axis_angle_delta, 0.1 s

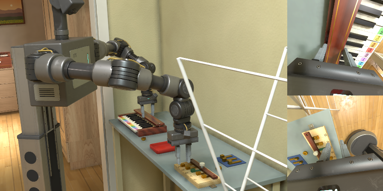R 616 -204 107, 0 0 -100, -84 -54 0, 30. L 292 561 65, 0 0 -100, -82 -58 0, 51. Base. Camera 817 -1540 677, -25 94 -22, 97 24 -5

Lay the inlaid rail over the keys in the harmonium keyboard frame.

right position: 0.0 0.0 0.0
left position: 0.0 0.0 -0.5; gripper: 4.1
base: 0.0 0.0 0.0
